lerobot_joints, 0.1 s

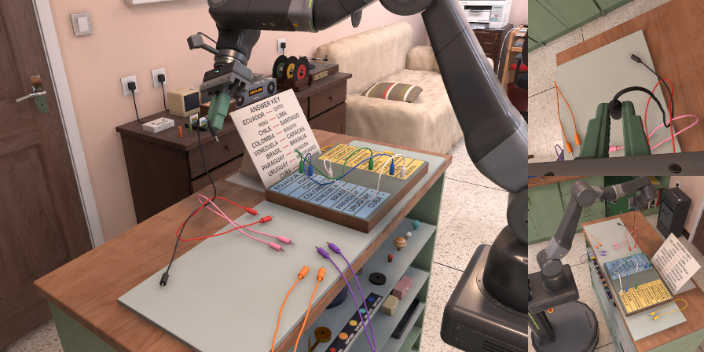R joints -9 42 46 41 95 -64, 639 184 281, -17 63 -75, 93 -14 -33, 11. Torso joints 464. Base. Camera 38 799 562, 56 -71 -43, -80 -60 -4
{"j1.pos": -8.5, "j2.pos": 42.4, "j3.pos": 46.4, "j4.pos": 40.9, "j5.pos": 95.2, "j6.pos": -64.2, "grip.pos": 10, "t1.pos": 464.4, "forward.pos": 0.0, "left.pos": 0.0, "turn_left.pos": 0.0}

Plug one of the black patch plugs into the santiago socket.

{"j1.pos": -5.5, "j2.pos": 41.1, "j3.pos": 43.5, "j4.pos": 40.1, "j5.pos": 98.1, "j6.pos": -81.5, "grip.pos": 0, "t1.pos": 464.5, "forward.pos": 0.0, "left.pos": 0.0, "turn_left.pos": 0.0}
